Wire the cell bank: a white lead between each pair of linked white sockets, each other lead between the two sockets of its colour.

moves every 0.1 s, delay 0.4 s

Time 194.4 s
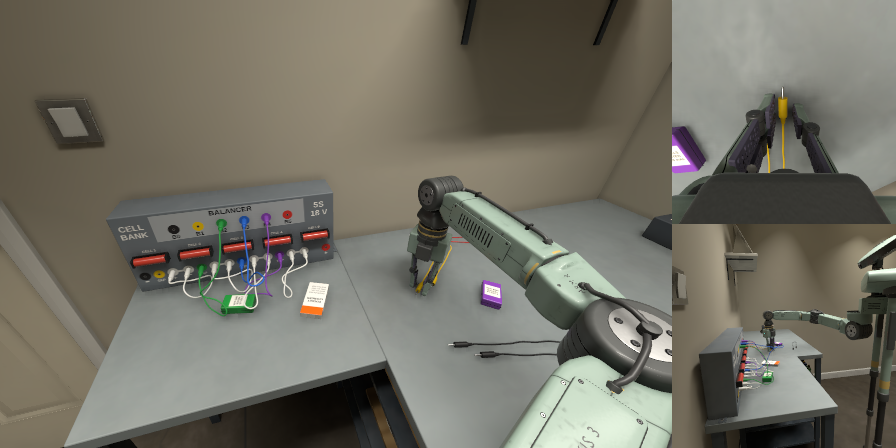C531 R558624385498600497416500554022e582570300

hold
hold
hold
hold
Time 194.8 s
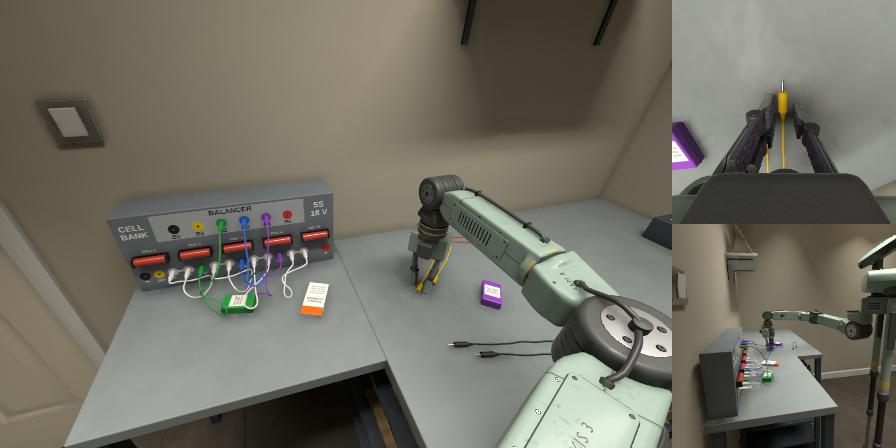C531 R558624385498600497416500554022e582570300

R500501500
hold
hold
hold
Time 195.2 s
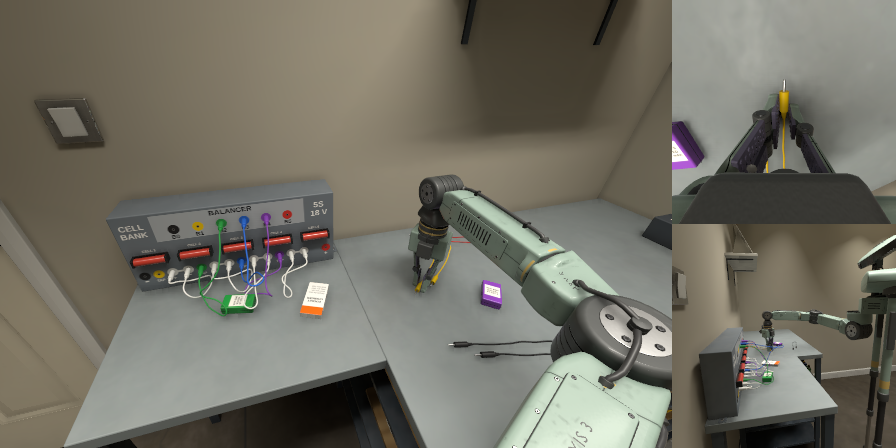C531 R558625386498600497416500554011e582570300

hold
R500494500
R500485500e498490500
R498471499e497483499
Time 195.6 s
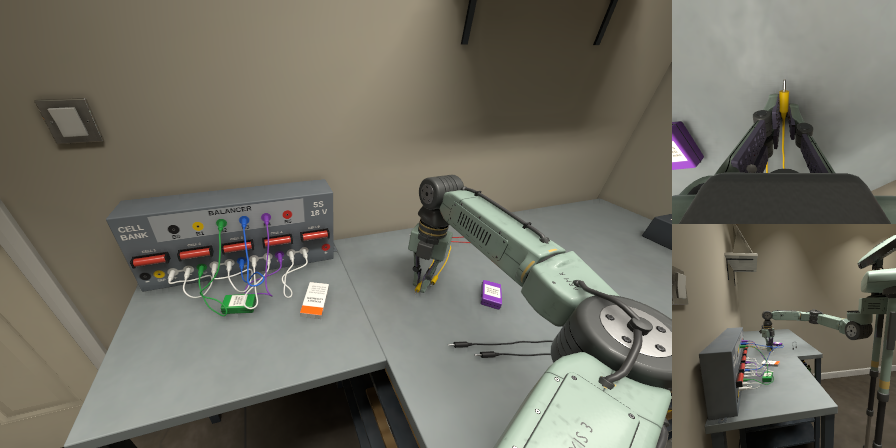C531 R558625386498600497416500554010e582570300

R495459497e496480498
R489449494501500500500e495475498
R484444491e494472495
R480440489502500499500e493469493
R477441487503501499500e492469493
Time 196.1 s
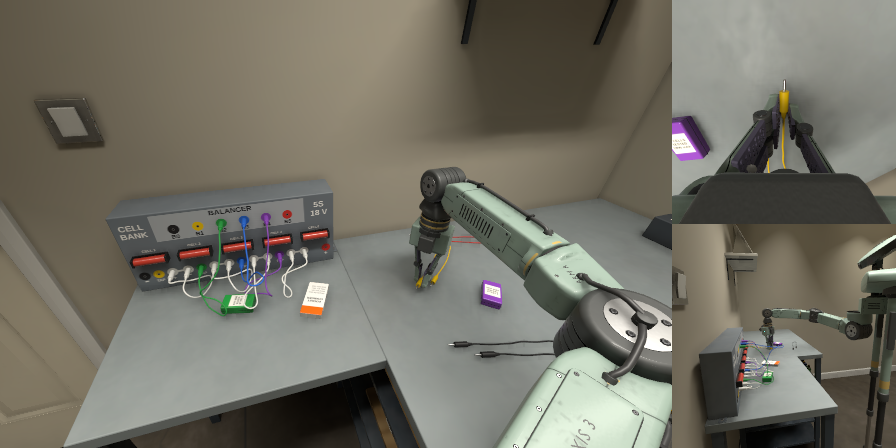C531 R558618385498600497416500554010e581567300

R469447482503504500500e494471490
R461456477503507500500e495474489
R454473472502511501500e497480489
R448488469500514503500e497485492
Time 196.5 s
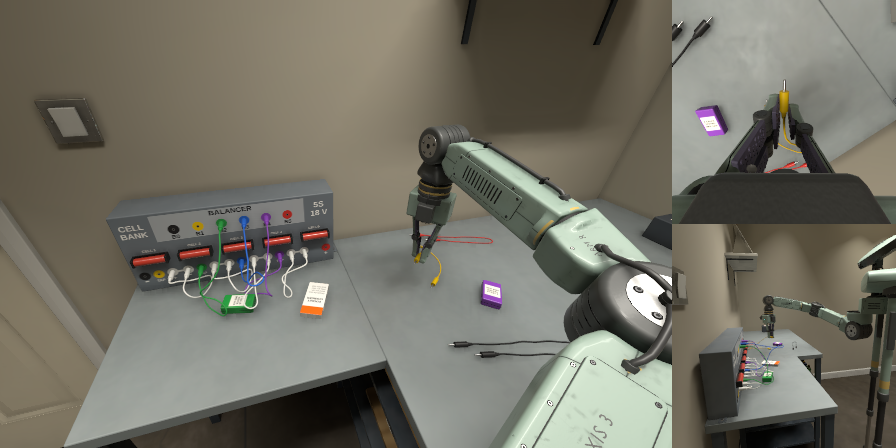C531 R551592381499600500416499554010e578552297

R444497467497516504500e494487496
R444499467495517504500e493496506
R444501467494517503500e492501512
R443501466494517503500e491504516
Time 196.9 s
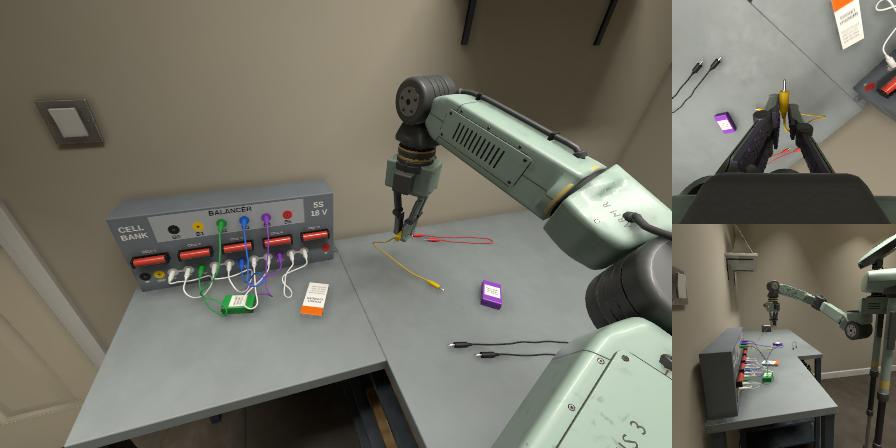C531 R533576370499600505423496564010e576542293

R442501466495517503500e488502517
R443501467497517502500e486502519
R443501467498517502500e483501520
R443501466498517502500e480503523
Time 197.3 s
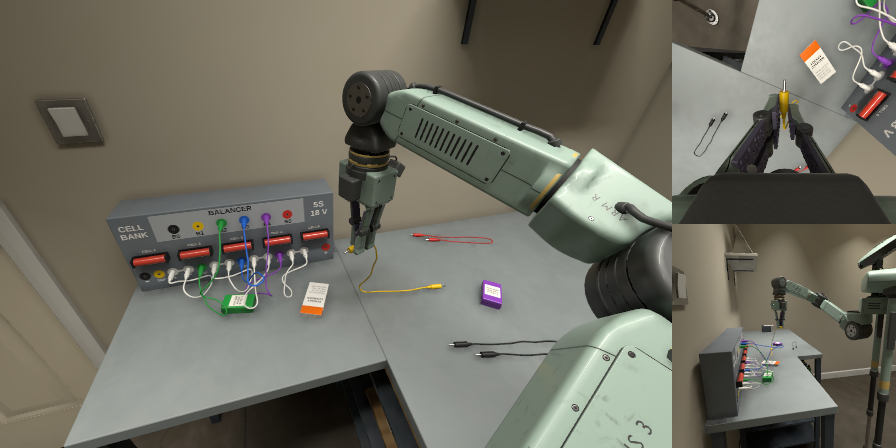C531 R512575358496600501439497579010e574541294

R444500467499517502500e476507528
R443500466499517502500e470503528
R443501467499516502500e466501527
R442500467499517502500e459503529
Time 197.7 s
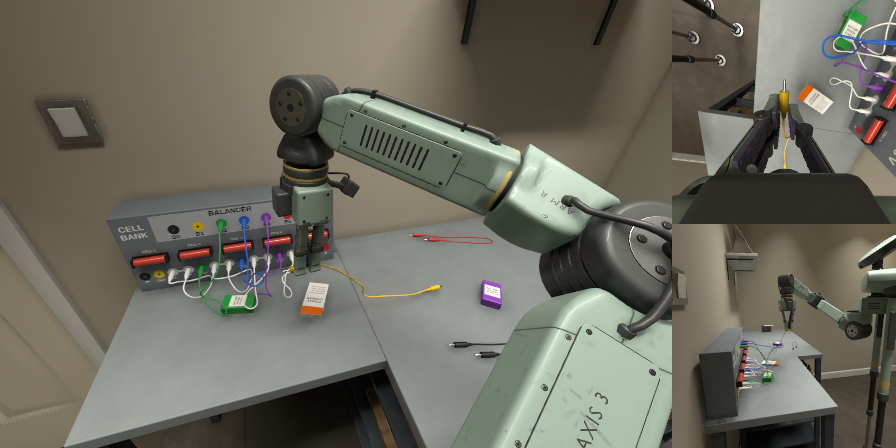C531 R488575343493600498460500592010e567541302

R443500467500517502500e454506530
R444501468500517502500e449506527
R443504473500519503500e445505523
R442508482500522503500e445504518
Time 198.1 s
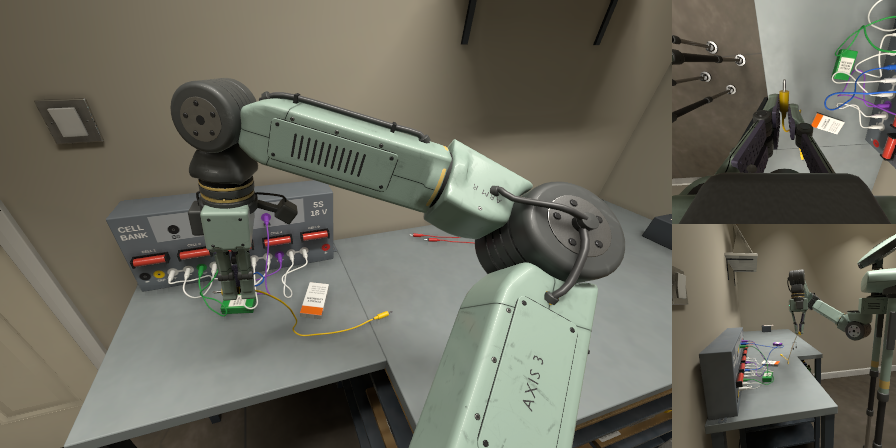C531 R464575328491600499484500599010e555541313

R447518503500527503500e450512517
R454528524501531503500e462516513
R464534541501531503500
R471536548502531503500
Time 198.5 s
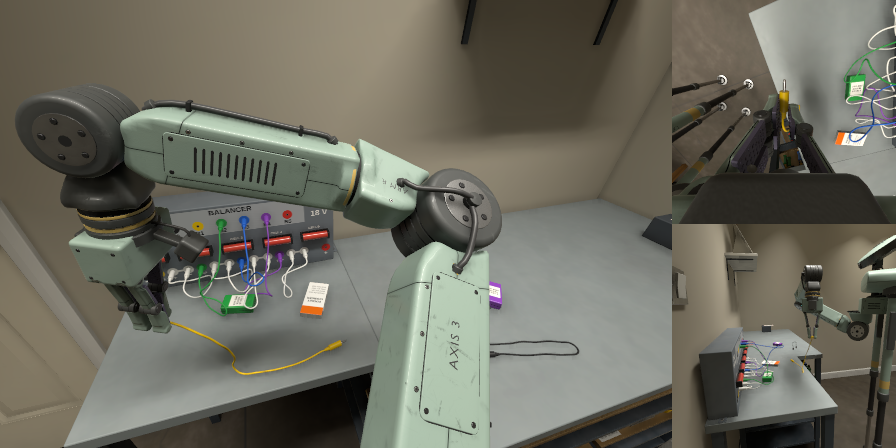C531 R437576314489599502514500599010e527543326

R474536551502530503500
R475536552503530503500
R475536553503530502500e475508503
R476536552503530502500
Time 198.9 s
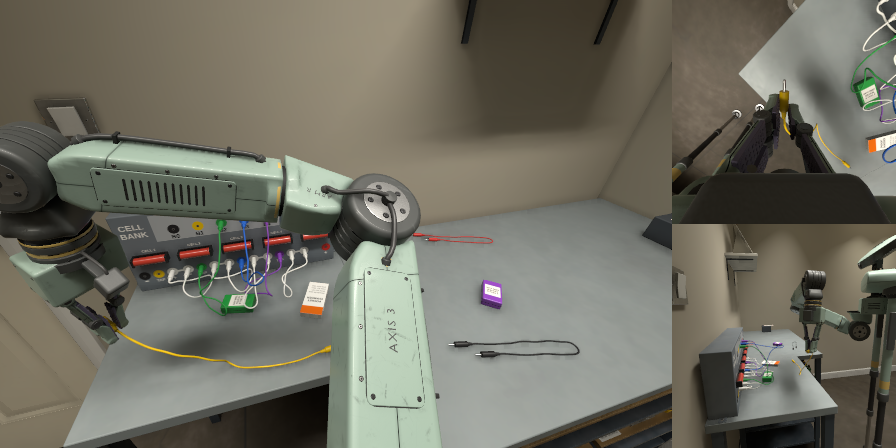C531 R420586321488599507549500587010e515547329

R478533548503527501500
R482529542503522501500
R487520533502514501500
R493514525502508501500
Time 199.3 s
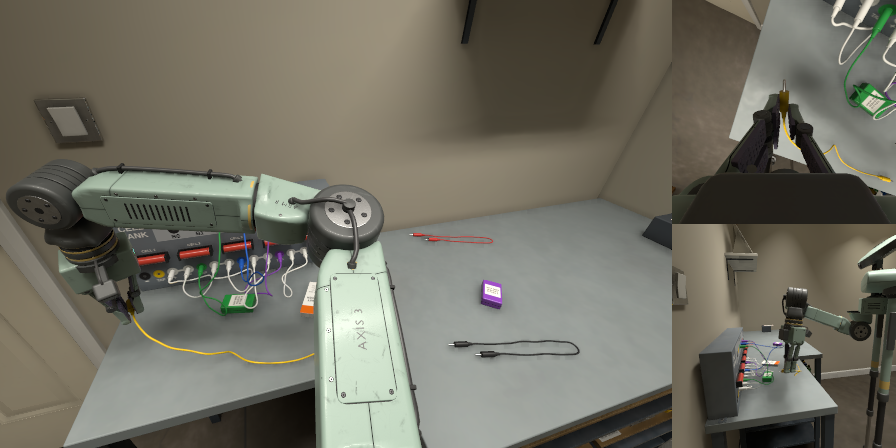C531 R408603345490598515584500554010e502553331

R496510519
R498508515
R499505509500500500500
hold
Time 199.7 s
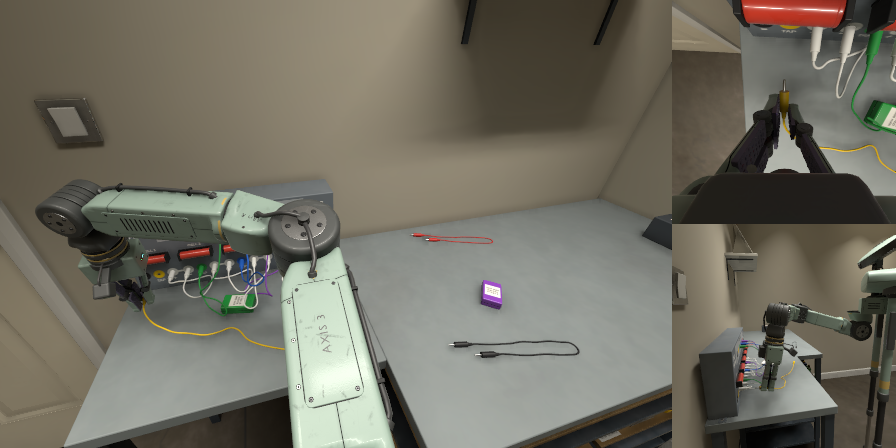C531 R400612358494598519595500530010e493558331

hold
hold
R498500510500499500500e496500499
R496500519500497500500e491500498
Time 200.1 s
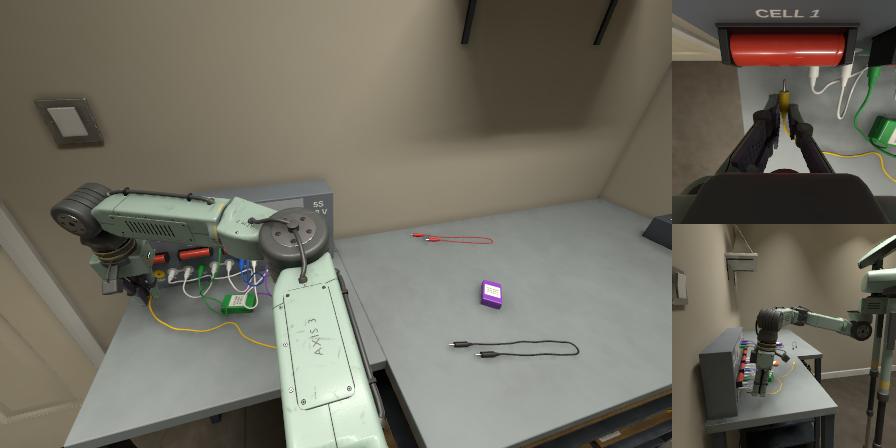C531 R399616364494598520596500527010e491560332

R496500520
R496500516501499500500
R498498510504500501500
R499496505508500502500
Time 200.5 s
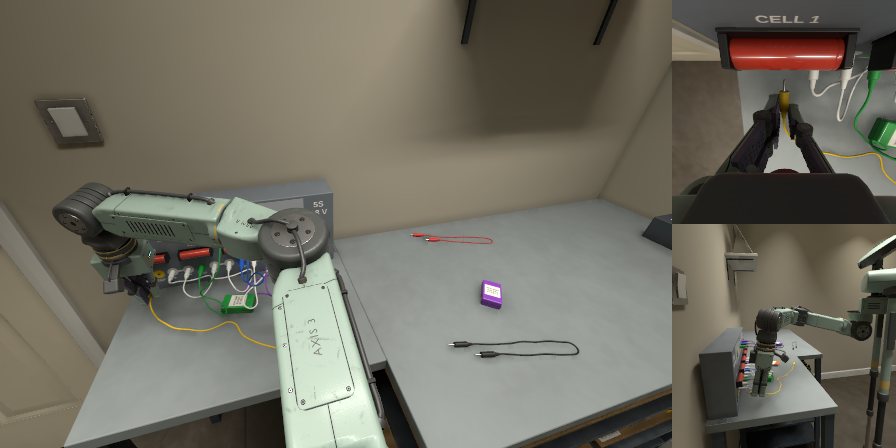C531 R399616366494598520596500528010e490560332

R499495504513500504500
R499495504516500505500
R499497504516500505500
R499499504514500505500
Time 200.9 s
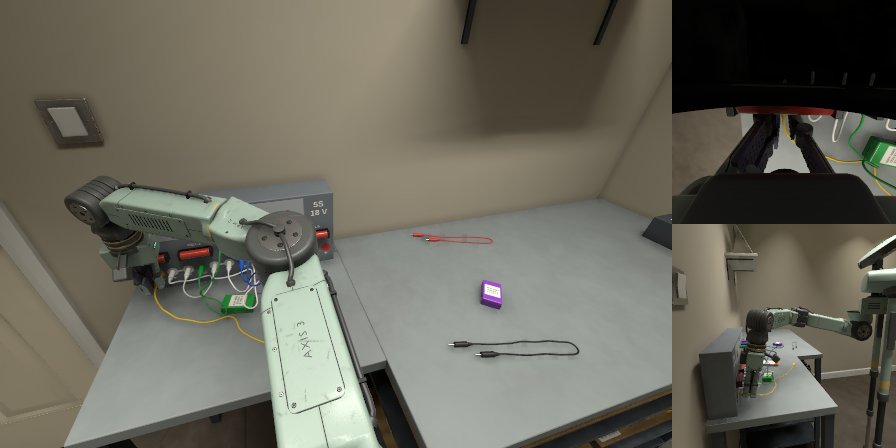C531 R397616372493597522595500530010e488561331

R498498507510500504500
R497498511
R497498512
R497499511e498498499
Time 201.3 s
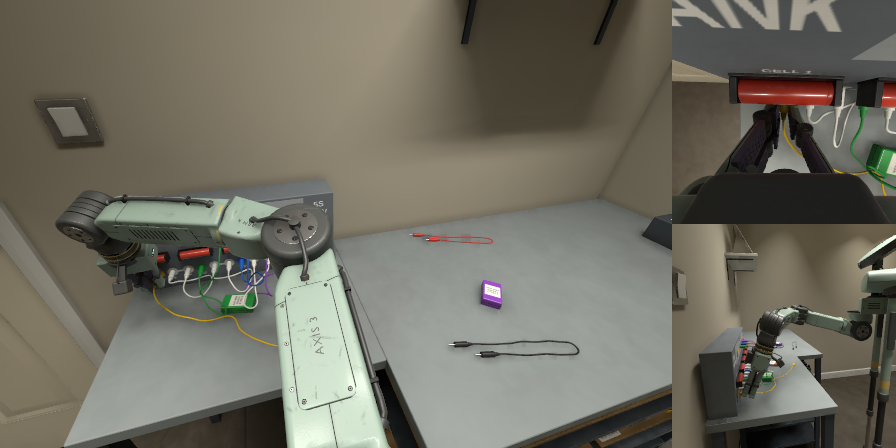C531 R397616373488591540596499530010e494558332

R498499508
R499499508
R500499505
R500499503
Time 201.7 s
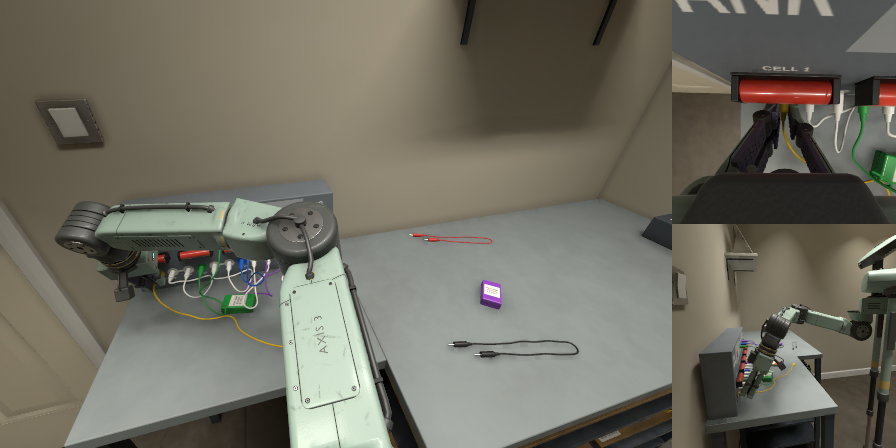C531 R396615374486588545596500529010e494558332

R500499502
R500499501
hold
hold
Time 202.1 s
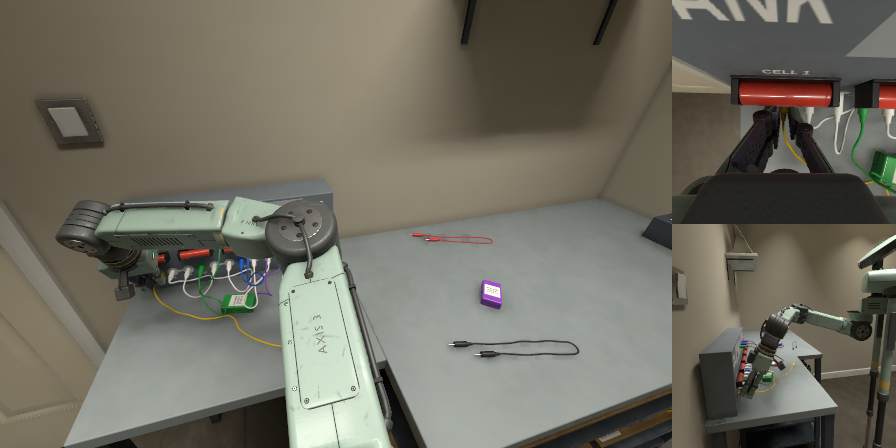C531 R397615374486588545596500530010e494557332

R500499501501500500510
R500499500
hold
hold
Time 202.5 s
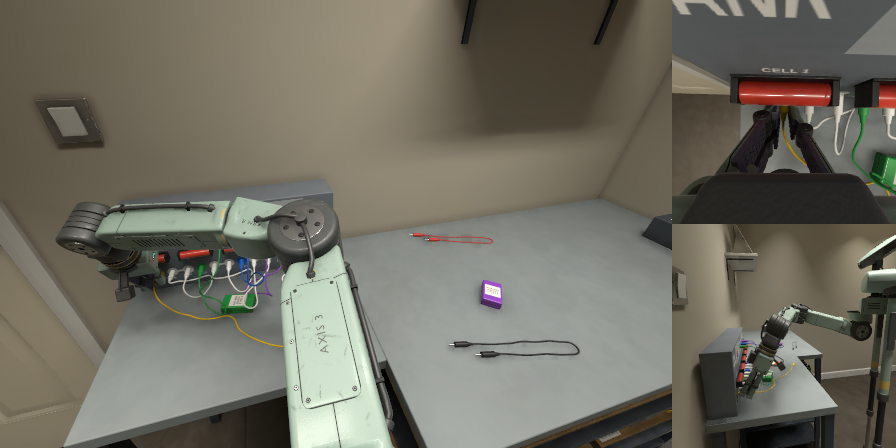C531 R397615374486588545595500530010e495557332

R501497498
R502492494
R506484486500502500500
R513475476499506500500e510492499
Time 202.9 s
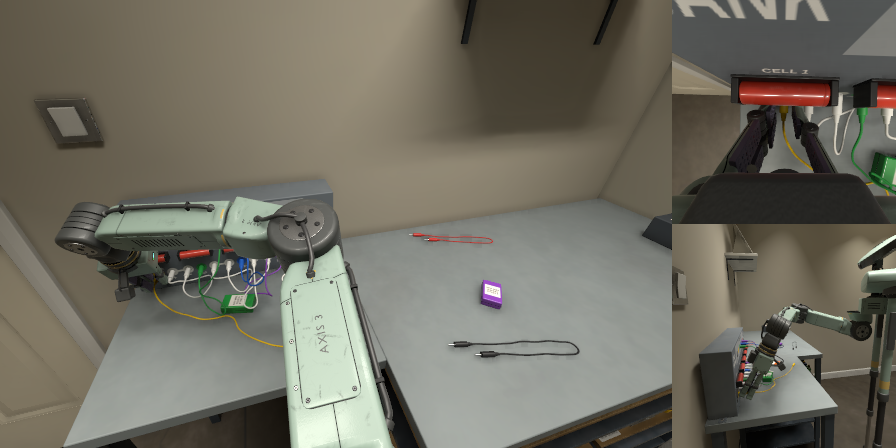C531 R397615374486588546595500530020e495557331

R523470466497513500500e512497501
R533470461495520499500e512498501
R540470457494525499500e513488497
R541470456493527499500e513480493
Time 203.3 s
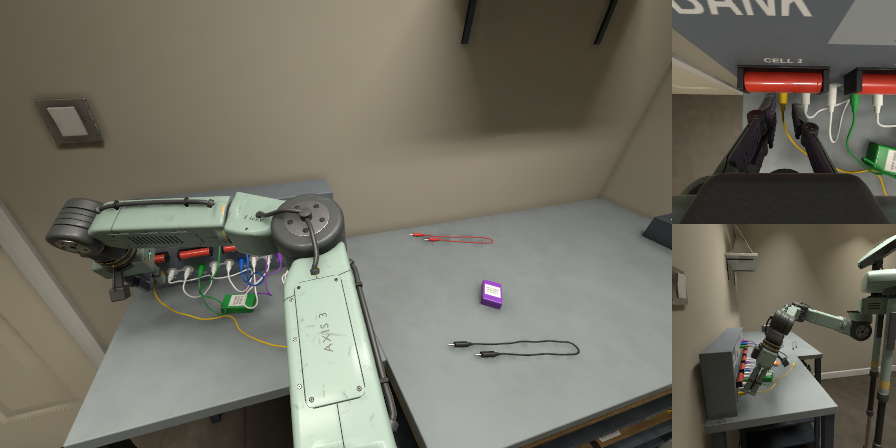C531 R400608368487588546597500526020e498554331

R543470456493529500500e516478492
R545471457493529500500e519480492
R550475464493529501500e527484493
R557481474493531502500e539488492
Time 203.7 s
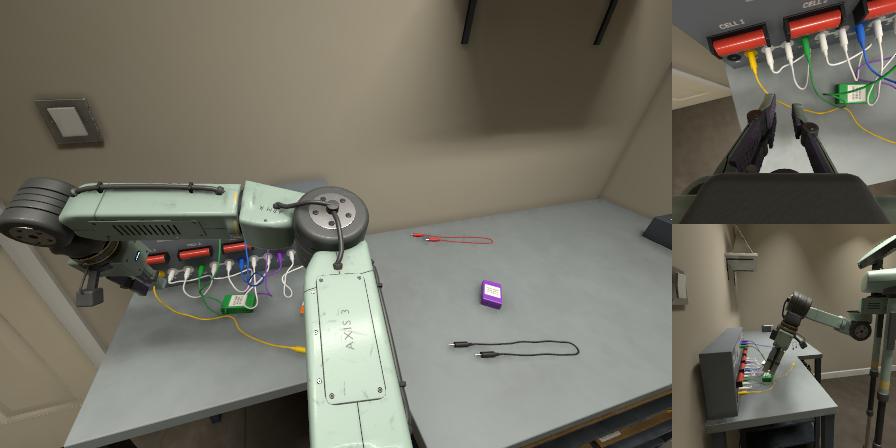C531 R415596351502591541600501494020e504549330

R564488487493531503500e550493491
R566495498493529503500e557494486
R567499505494528503500e561497482
R568500507494528504500e561503479
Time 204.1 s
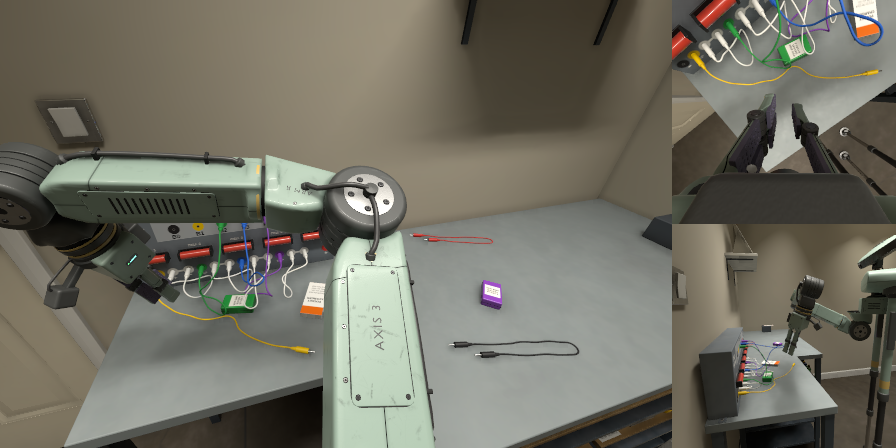C531 R436585336514595529588502453020e517542327

R565506507495530505500
R560516507496532506500
R543530505496531506518
R523545502497530506500
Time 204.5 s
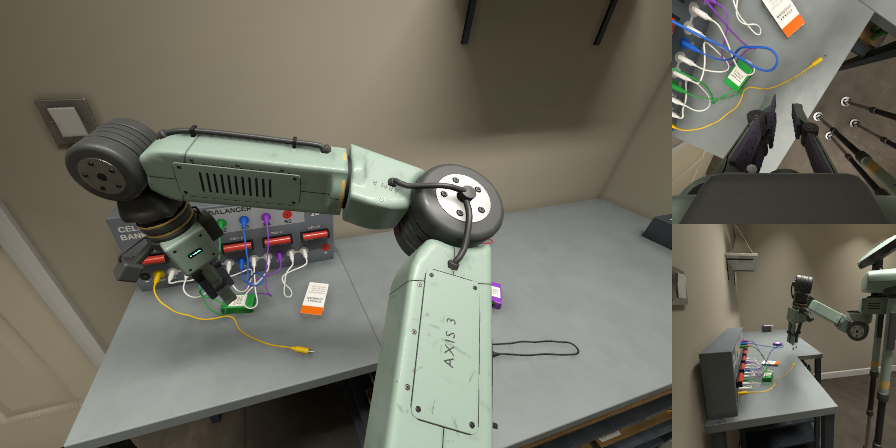C531 R460584337517597517566501425020e535541322

R508549500498525505500
R502540500499517503500
R500528500500509502500e505509500
R500520500
